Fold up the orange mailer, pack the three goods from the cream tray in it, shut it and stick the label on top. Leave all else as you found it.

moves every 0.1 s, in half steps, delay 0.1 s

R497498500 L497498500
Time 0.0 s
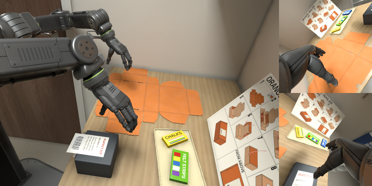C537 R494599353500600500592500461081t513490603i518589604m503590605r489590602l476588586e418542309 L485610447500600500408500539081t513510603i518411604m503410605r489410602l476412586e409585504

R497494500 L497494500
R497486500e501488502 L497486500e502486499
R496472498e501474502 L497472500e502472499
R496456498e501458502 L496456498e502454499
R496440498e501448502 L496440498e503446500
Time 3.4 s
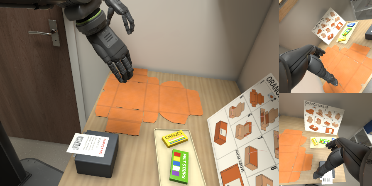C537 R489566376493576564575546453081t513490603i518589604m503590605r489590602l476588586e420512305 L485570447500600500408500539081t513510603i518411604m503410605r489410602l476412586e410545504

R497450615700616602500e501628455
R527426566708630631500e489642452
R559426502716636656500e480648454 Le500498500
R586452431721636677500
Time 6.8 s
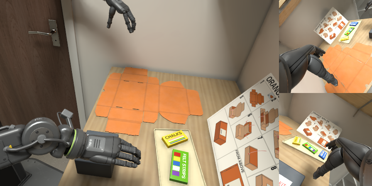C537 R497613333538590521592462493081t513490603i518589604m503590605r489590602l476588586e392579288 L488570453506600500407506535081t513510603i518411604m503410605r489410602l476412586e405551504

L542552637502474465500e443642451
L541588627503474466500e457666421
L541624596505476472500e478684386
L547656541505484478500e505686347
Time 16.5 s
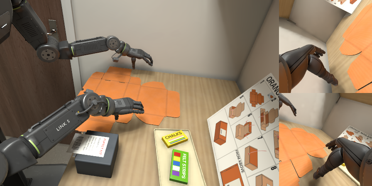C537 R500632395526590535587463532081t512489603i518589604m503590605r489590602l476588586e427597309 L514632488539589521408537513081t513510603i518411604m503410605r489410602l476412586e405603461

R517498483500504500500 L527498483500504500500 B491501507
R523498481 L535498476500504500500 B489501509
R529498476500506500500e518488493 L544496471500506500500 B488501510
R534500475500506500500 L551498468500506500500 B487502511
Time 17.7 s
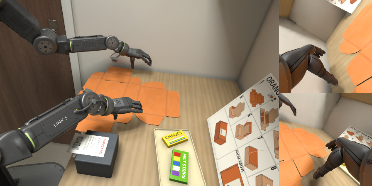C537 R499632396525590535587463532081t512489603i518589604m503590605r489590602l476588586e423592312 L513632488539590521408537512081t513511603i518411604m503410605r489410602l476412586e404594462

R532496473502506499500 L550496469502506499500 B487502511
R529500476500506500500 L545496473 B489501509
R526498478 L538498476500504500500 B490501508
R520500481499504498500 L530496480500504500500 B493501506
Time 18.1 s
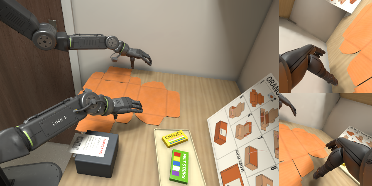C537 R499632396526590536587463532081t512489603i518589604m503590605r489590602l476588586e422591313 L513632488540589521408538513081t513511603i518411604m503410605r489410602l476412586e405588462

R515498487 L523498486 B495500504
L514496491 B497500502
R505498496 L506498495
hold
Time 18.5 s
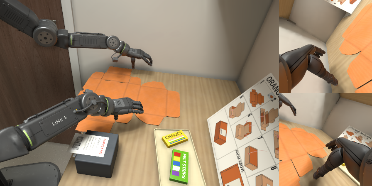C537 R500632395526590535587462532081t512489603i518589604m503590605r489590602l476588586e422590314 L514632488540589521408538513081t513511603i518411604m503410605r489410602l476412586e406585462

hold
hold
R499496496509504514500 L474498488504514499500
R504492492516508526500 L451500479510530499500
R507490489522510536500 L431502467514542498500e422542547
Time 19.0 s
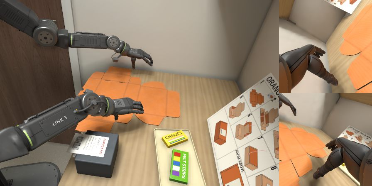C537 R500632395524590537588464530081t512489603i518589604m503590605r489590602l476588586e422589313 L513632487540589521409538516081t513511603i518411604m503410605r489410602l476412586e403588463

R505488488525510542500 L422504463514548498500e418536555
R505488488526510543500 L420506460514550498500
R505488488526512543500 L420506457513550500500
R507490486526512543500 L421504459516550500500
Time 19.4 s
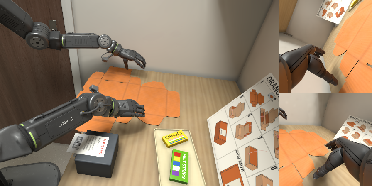C537 R501630393506588548596482521081t512489603i518589604m503590605r489590602l476588586e427584311 L502632482546587518416536541081t513511603i518411604m503410605r489410602l476412586e389594471

R507492486526512543500 L421504459516550500500
R507490486526512543500 L421504462516550500500
R505490488526512543500 L421504462513550500500
R505492488526512543500 L422504463513550500500
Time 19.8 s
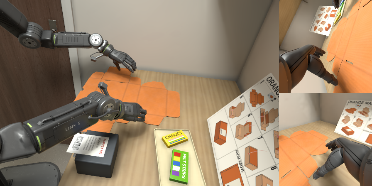C537 R502629392490580560599503514081t512489603i518589604m503590605r489590602l476588586e430580310 L490633475550586513430531565081t513511603i518411604m503410605r489410602l476412586e379595477

R505492488526510543500 L422504463513550500500
R505492488526510543500 L424504462516550500500
R505492488526510543500 L424504462516550500500
R505492488526512543500 L422504463516550500500
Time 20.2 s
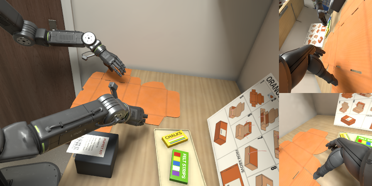C537 R502628390476566571596525510081t512489603i518589604m503590605r489590602l476588586e432579311 L479634469552585506450525583081t513511603i518411604m503410605r489410602l476412586e371595482

R504492489526512543500 L422504463516550500500
R504492489526512543500 L422504463514550501500
R502496490526512543500 L424504462513550500500
R502510493525512539500 L423508460513546500500
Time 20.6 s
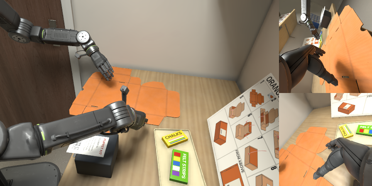C537 R503626389467548581588546509081t512489603i518589604m503590605r489590602l476588586e433579313 L467634463553585499474517595081t513511603i518411604m503410605r489410602l476412586e365593486

R503524500521512532500 L421514452513542500500
R501526502515508521500 L413528440508530501500
L414538431
L433532444
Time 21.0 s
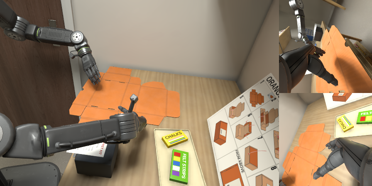C537 R504629389464533587580560510081t512489603i518589604m503590605r489590602l476588586e434581318 L454637455553585494494511599081t513511603i518411604m503410605r489410602l476412586e358593487

L461520465
L483506486
hold
hold
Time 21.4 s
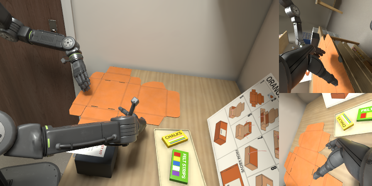C537 R504629389464532588579560510081t512489603i518589604m503590605r489590602l476588586e434581319 L448641449552585493496511599081t513511603i518411604m503410605r489410602l476412586e354594486

hold
hold
hold
R496498501
hold
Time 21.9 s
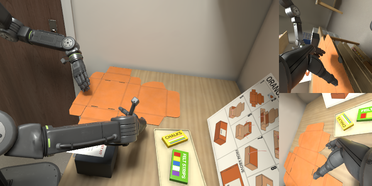C537 R504629389464532588579560510081t512489603i518589604m503590605r489590602l476588586e434581319 L448641449552585493496511599081t513511603i518411604m503410605r489410602l476412586e354594486

hold
hold
hold
L499522498
R496498498 L499544498
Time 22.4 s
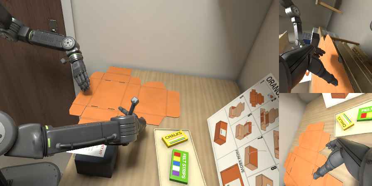C537 R503629389464532588579560510081t512489603i518589604m503590605r489590602l476588586e434581319 L448641449552585492496511599081t513511603i518411604m503410605r489410602l476412586e354594486

L499554498
L498552501
L497544500
L498540501
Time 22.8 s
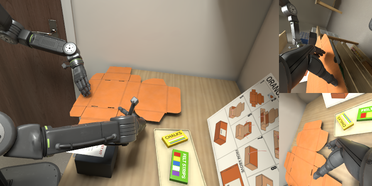C537 R503629389465532588579560510081t512489603i518589604m503590605r489590602l476588586e433581318 L448650449552585492496511599081t512510603i518411604m503410605r489410602l476412586e355596483

L499528498
R498498504502502499500 Lt501500500
R501500526506508498500
R504504551512514498500
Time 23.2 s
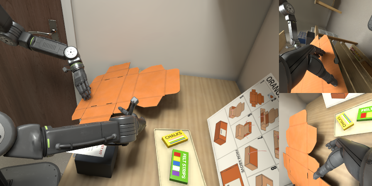C537 R503629390466532588579560510081t512489603i518589604m503590605r489590602l476588586e433582319 L448653449552585492496511599081t512511603i518411604m503410605r489410602l476412586e356597482

R506506573516520497500
R507508583517524496500 L498500501t502499500
R507508586517524496500
R507508586517524496500
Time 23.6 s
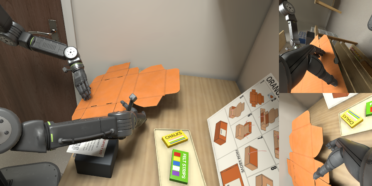C537 R505630402476524594581558506081t512489603i518589604m503590605r489590602l476588586e432585326 L448653449552585493496511599081t512511603i518411604m503410605r489410602l476412586e356597482

R507506586513520497500
R508504582510514499500 L499494498
R506500560 L503472497502502496500
L509448498502504493500
